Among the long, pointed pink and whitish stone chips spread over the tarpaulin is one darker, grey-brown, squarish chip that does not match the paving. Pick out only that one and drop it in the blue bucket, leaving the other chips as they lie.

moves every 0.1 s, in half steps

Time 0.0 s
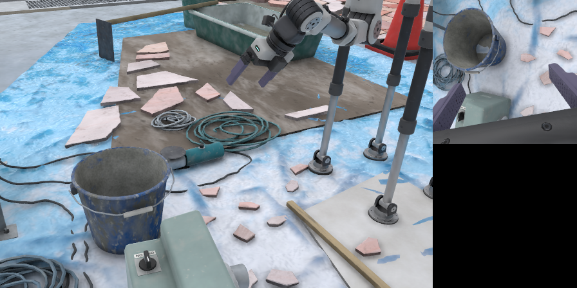C529 R526603513451583526575525561110e612576565

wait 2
R502504498500498500500
R505508495500496500500
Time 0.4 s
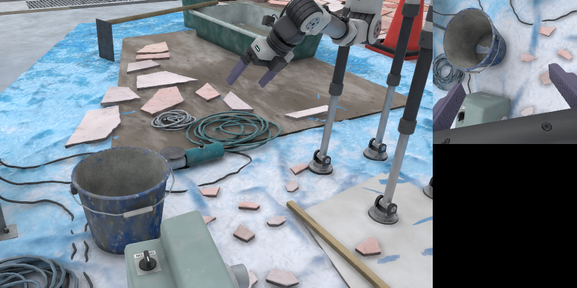C529 R526603513451583525575525562110e612576565

R510514490500494498500
R513520487500490498500
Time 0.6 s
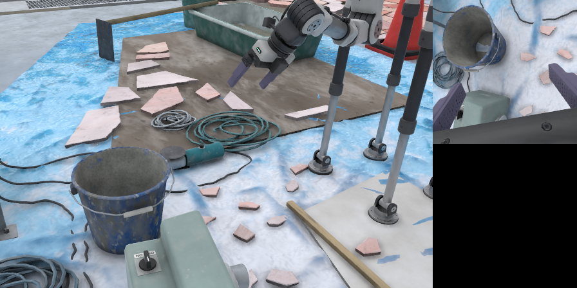C529 R527604512450583525574525563110e613576565

R516526483500488498500e509500514
R521532480500484500500e508500518
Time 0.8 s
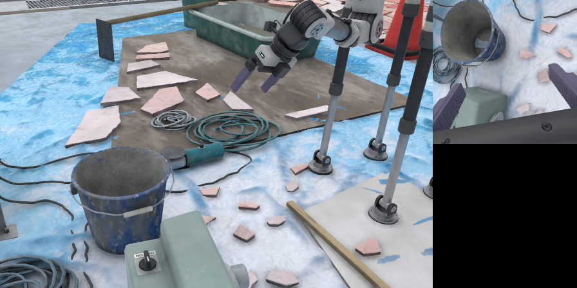C529 R529607511450584523571524566110e614576566

R525536479500482498500e510498521
R529542480500480498500e513498523
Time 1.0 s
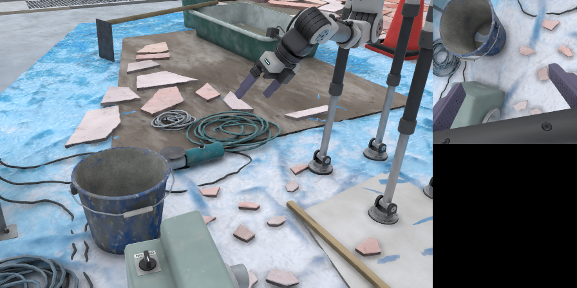C529 R531610509449584520567524571110e615576568

R532544478500478498500e512498527
R535550479500476498500e509498531
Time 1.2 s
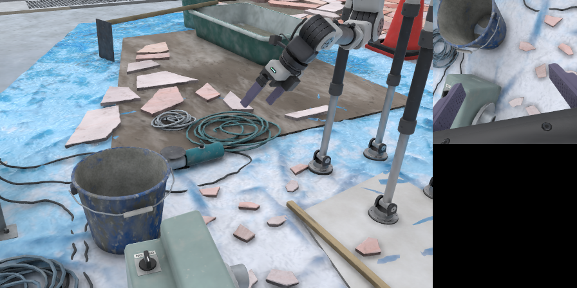C529 R534615506448584516561523576110e616575571

R537552482500474498500e508496537
R538556484500472498500e505494540
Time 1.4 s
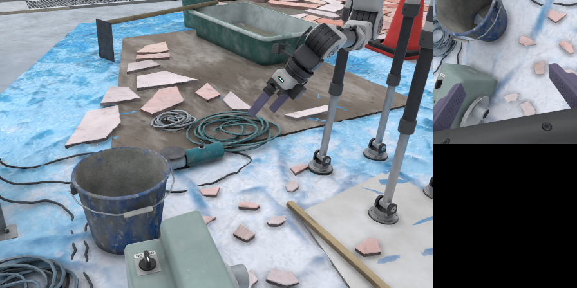C529 R538620505448584511554523581110e616575574

R540558488500470498500e500494543
R539560492502470498500e496494546
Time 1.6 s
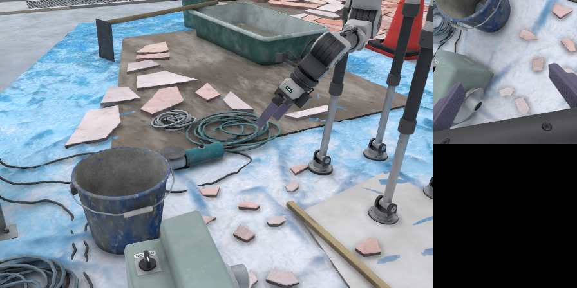C529 R542626503447585506546522586110e617574579

R535560498502468500500e491494549
R533558501502468500500e485492550
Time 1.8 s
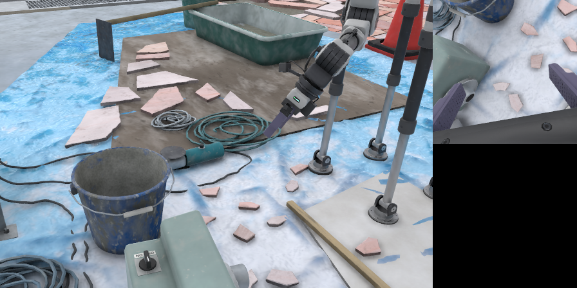C529 R546632503447585501536521591110e616574583

R528556504500466500500e478490550
R521554507500466500500e471488549
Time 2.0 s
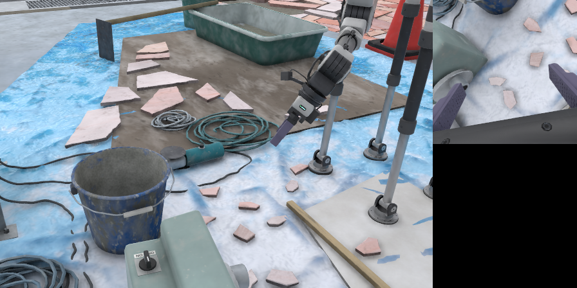C529 R548638503447585495525521595110e614573588

R514550509502466502500e462486549
R508546510501468504500e455486545
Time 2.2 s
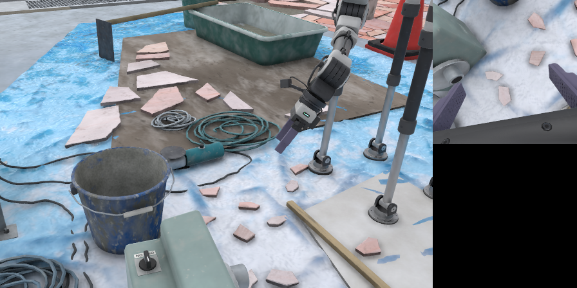C529 R550643504447584489513520597110e610572593

R500540508499466504500e450484542
R494536509499466506500e444482539
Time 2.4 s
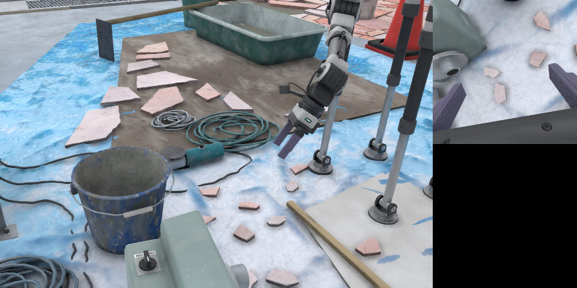C529 R550648505447583483501521598110e605570598

R490532510501464506500e441480536
R489534512502462509500e435478534
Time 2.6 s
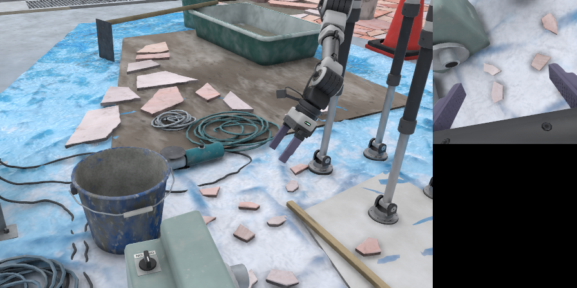C529 R549651506448582477489520597110e599568601

R490532516502460509500e431474534
R491532523502458511500e427468533
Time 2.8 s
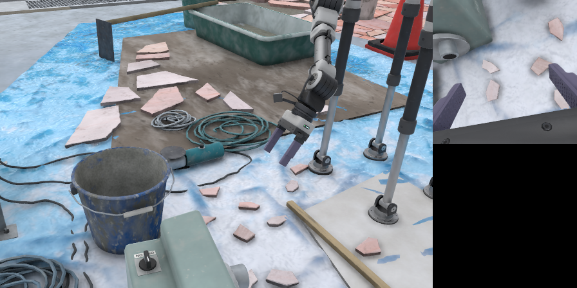C529 R548654507449581470474519595110e592566604

R489532528504454511500e425464530
R491530533506452512500e422462526
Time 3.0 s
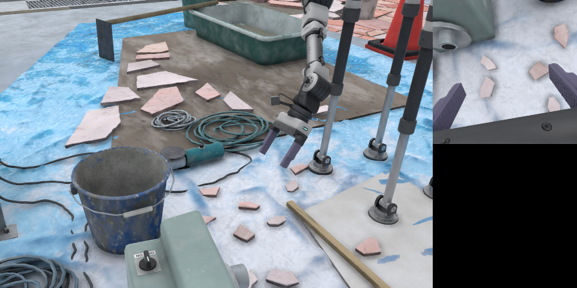C529 R546657510451579463459517590110e584562607

R488526536508452512500e421458521
R485524538508452510500e423456515
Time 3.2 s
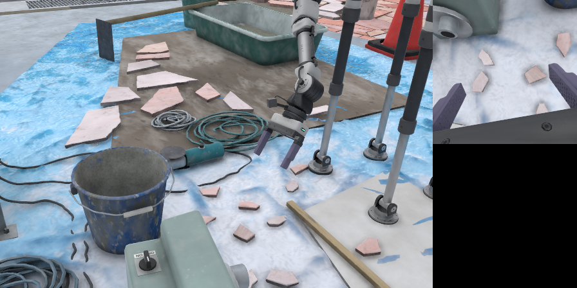C529 R545660514455578457444512582110e576558610

R483520537508454508500e426458508
R482516535509458506500e434460503
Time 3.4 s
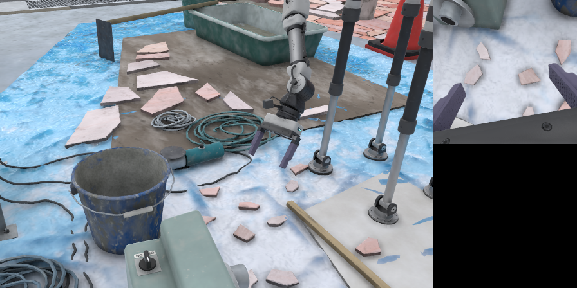C529 R543662517460578452430508571110e569554611

R481512531507464506500e439462498
R480508524507468504500e448466494
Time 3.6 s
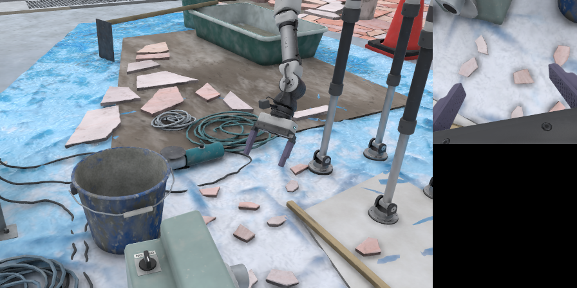C529 R541663520465578449421504562110e563550611

R481504520507474504500e457470492
R482502516505478503500e464476494
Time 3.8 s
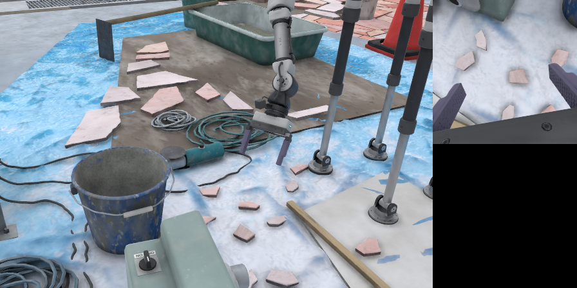C529 R539664522469579448416502554110e558547610

R487502511504484501500
R492502508502490500500
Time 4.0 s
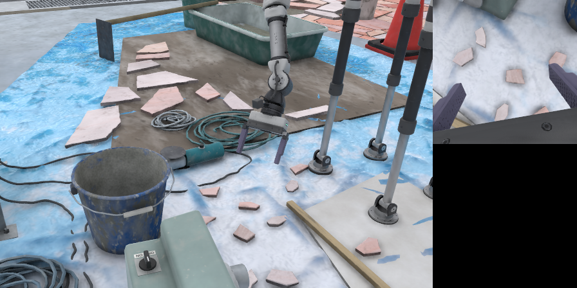C529 R537664523472580447412501548110e555545609

hold
hold
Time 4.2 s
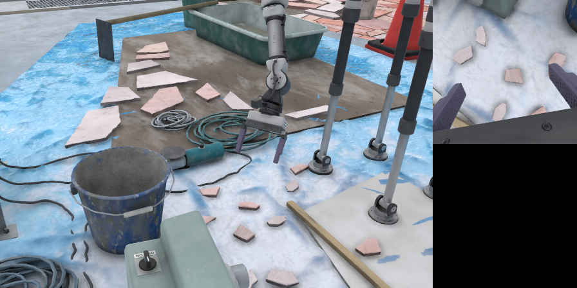C529 R537664524472580447411500546110e555544609

hold
R500502500
R500510500e497508497
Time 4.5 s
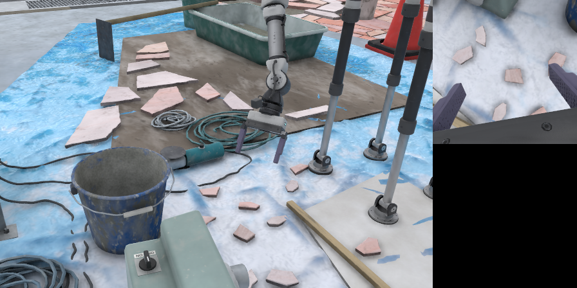C529 R537664524472580447411500547110e555544609

R498522500e495520497
R500534500e496534499
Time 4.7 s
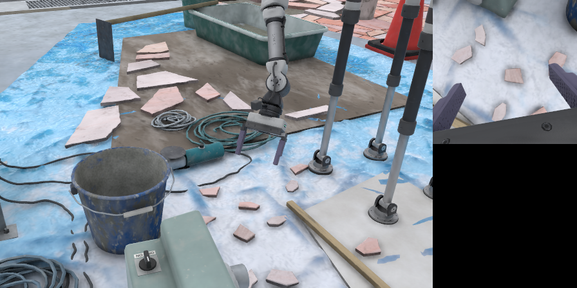C529 R537666524472580447412500547110e554546609

R500544500e500544500
R500554500e505552497
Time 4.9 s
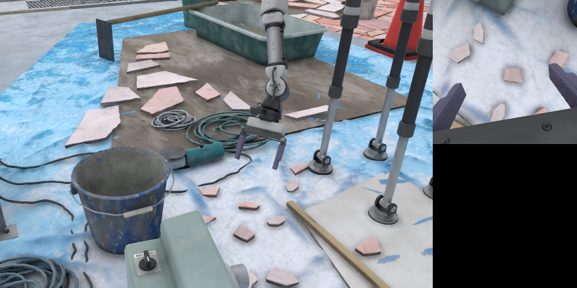C529 R537671524472580447412500547110e554551609

R500556500e507554495
R500548500e504546499
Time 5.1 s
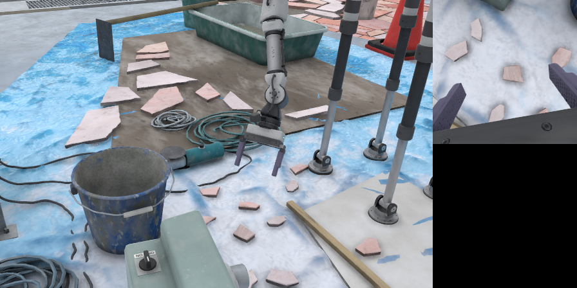C529 R537677524472580447411500547110e555556608

R500542500e500542500
R500542500e500542500
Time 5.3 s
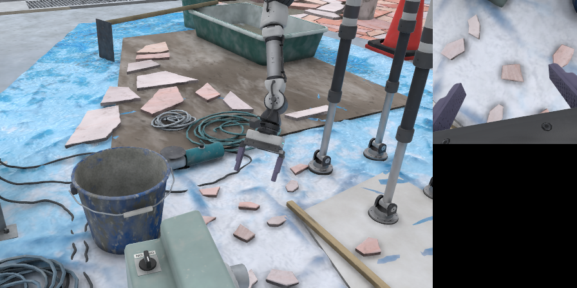C529 R537681524472580447412500547110e555561608

R500542500e500542500
R500542500e500542500
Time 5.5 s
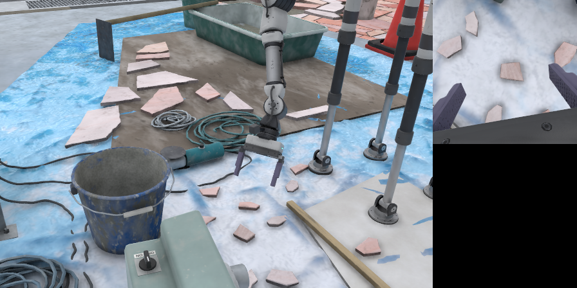C529 R537685524472580447412500547110e555565608

R500540500e498540502
R500542500e498542502
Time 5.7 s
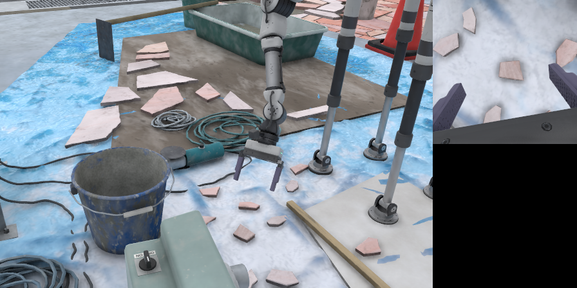C529 R537690524472580447412500547110e555569608

R500546500e500546500
R500546500e500546500
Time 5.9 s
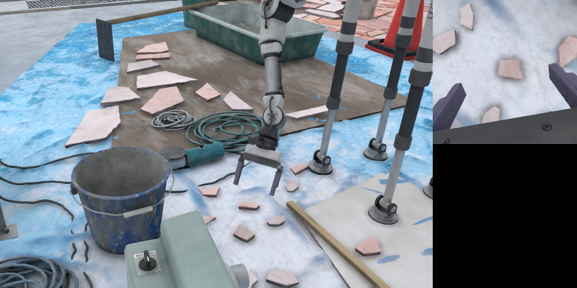C529 R537694524472580447412500547110e555574608

R500544500e500544500
R500542500e500542500
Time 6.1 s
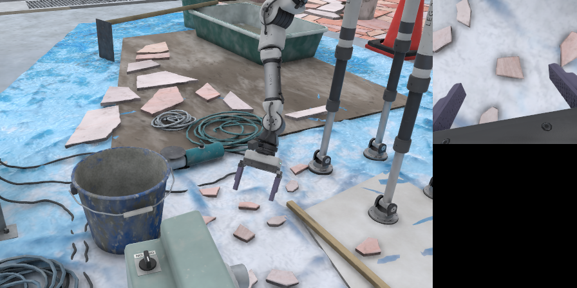C529 R537698524472580447412500547110e555579608

R500542500e500542500
R500542500e498542500
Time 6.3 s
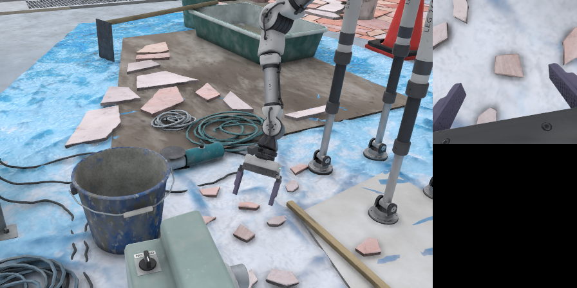C529 R537703524472580447412500547110e555583608

R500538500e496540501
R500532500e491534504
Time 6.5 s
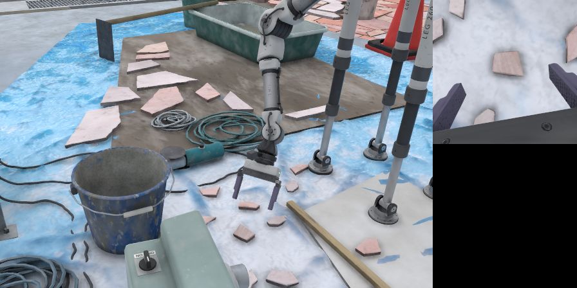C529 R537707524472580447412500547110e555587608

R500520500e493524505
Re498510502
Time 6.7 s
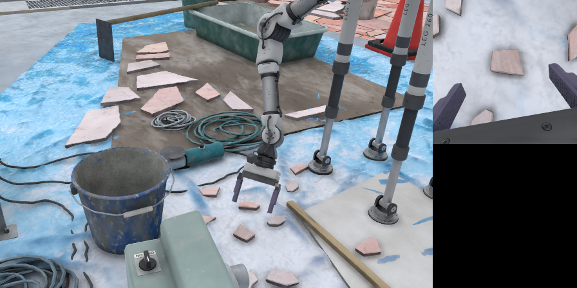C529 R537710524472580447412500547110e554590609

hold
R500502500
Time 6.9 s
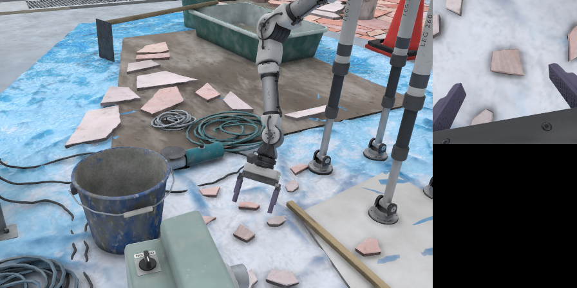C529 R537710524472580447412500547110e554590609

hold
hold
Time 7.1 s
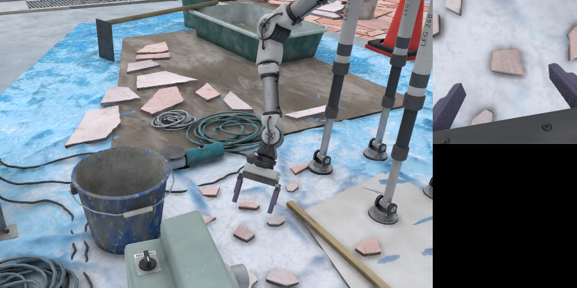C529 R537710524472580447412500547110e554590609

hold
Re489496493
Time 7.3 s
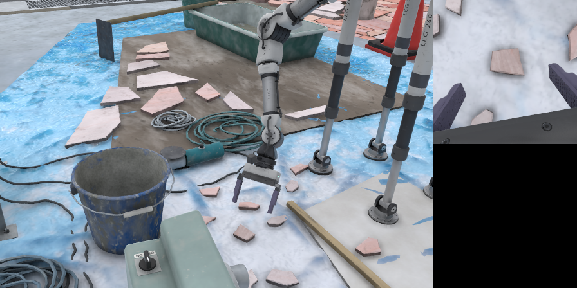C529 R537710524472580447412500547110e554590609

Re478490487
R498504498502498500474
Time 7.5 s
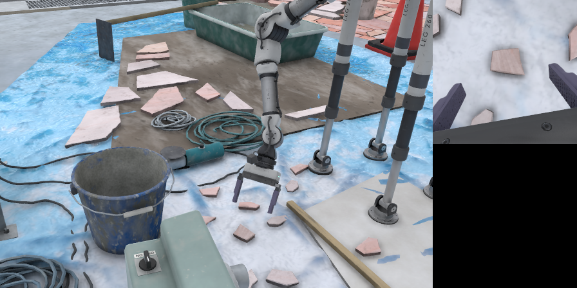C529 R537710524472580447411500547110e552589608

R491520484e487510468
R485538468e500530455
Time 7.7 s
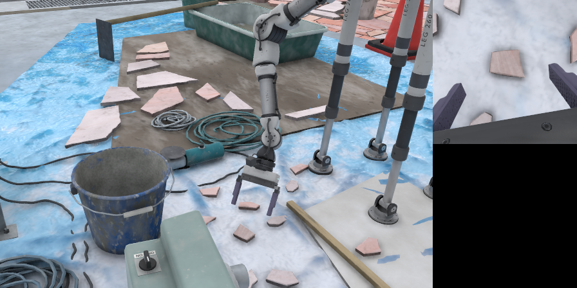C529 R536712522473580447411500546110e551589605

R482552461e514542448
R484554463
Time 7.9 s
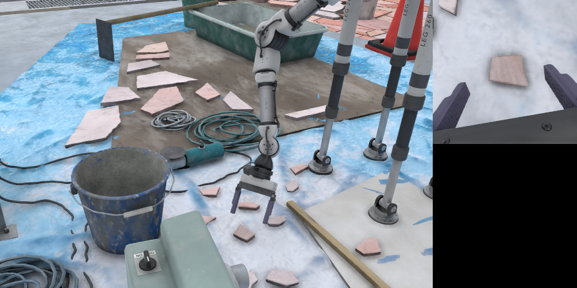C529 R534716518473580447411500546099e552594600

R486550470
R489544477
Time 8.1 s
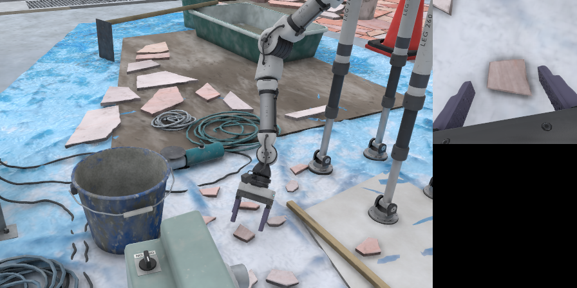C529 R533722515473580447411500546084e555598595

R491536486
R496528491
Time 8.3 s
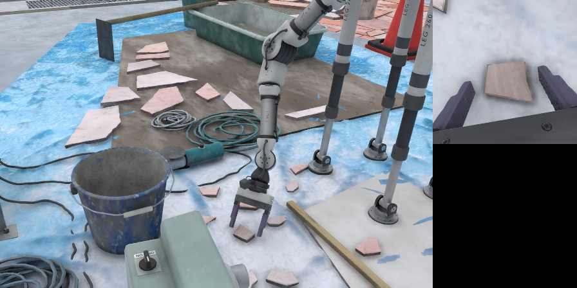C529 R532726513473580447411500546084e558602592

R497516495
R498506498
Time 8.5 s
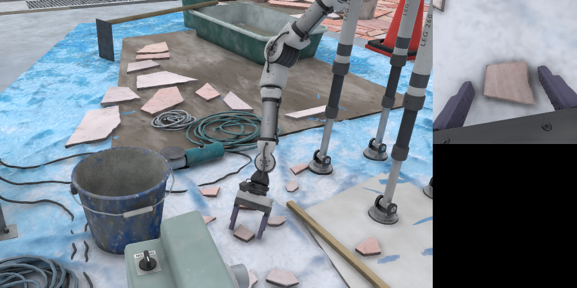C529 R532728513473580447411500546084e560604591

hold
R500500500500500500460
R500500500500500500460
R500500500500500500460
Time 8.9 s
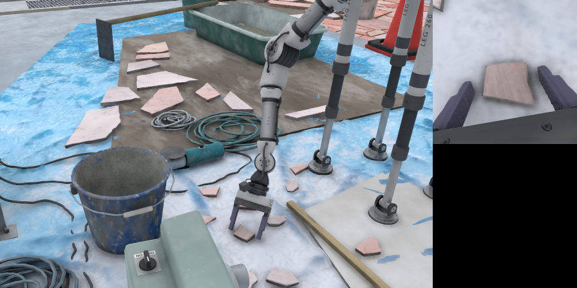C529 R532728513472580447411500546084e560604591

hold
R500500500500500500460
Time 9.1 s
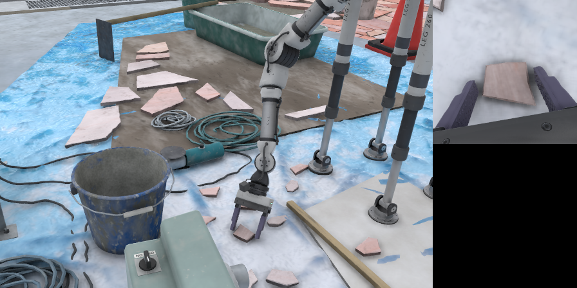C529 R532728513473580447411500546067e560604591

R500500500500500500460
R500500500500500500490
R500500500500500500490
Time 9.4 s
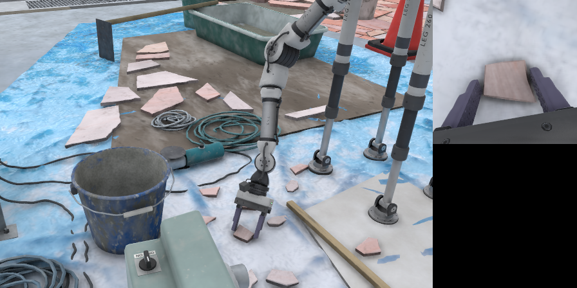C529 R532728513473580447411500546065e560604591

R500500500500500500490
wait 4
R498474502
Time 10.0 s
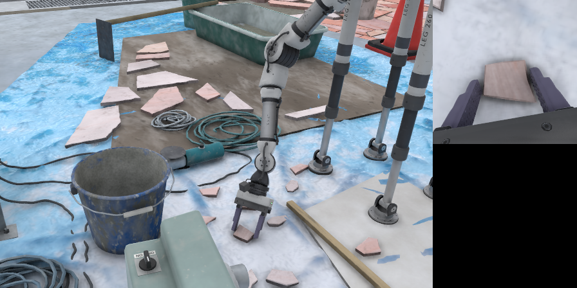C529 R532728513473580447411500546065e560604590

R496446501
R487416503498502502500
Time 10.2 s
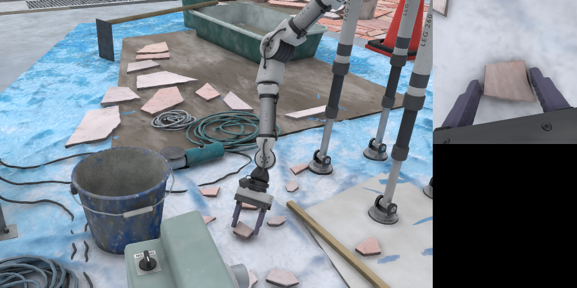C529 R531723513472580447411500546065e554599592

R481402504498506502500
R468394507498510502500
